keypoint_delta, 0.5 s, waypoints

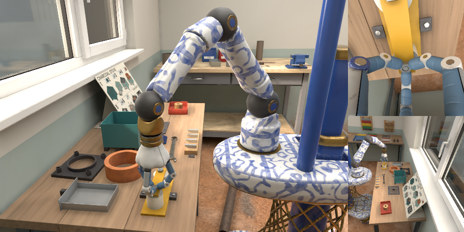R -66 460 622, 0 100 0, 69 0 -73, 12, tips 0 -15 133, 12 6 132, -12 8 133. Base. Camera 523, -1 36 93, 100 2 0

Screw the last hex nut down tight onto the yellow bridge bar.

R500499500528501496470501505t500505497i494497495m507494494 B500500500
